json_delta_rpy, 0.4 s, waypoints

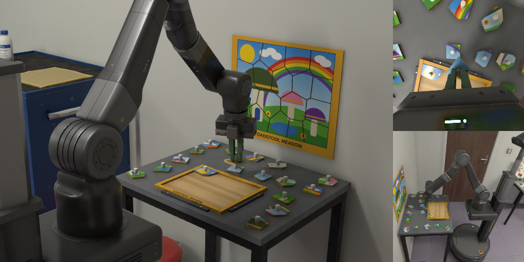R 597 4 869, 13 5 -99, 40 -92 1, 10. Base. Camera -597 -908 1454, 70 63 -32, 67 -74 1

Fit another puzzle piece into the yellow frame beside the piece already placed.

{"arm": {"position": {"x": -77.0, "y": 68.6, "z": -5.6}, "rotation": {"roll": 0.1, "pitch": 0.4, "yaw": 15.9}, "grip": 0.00}}
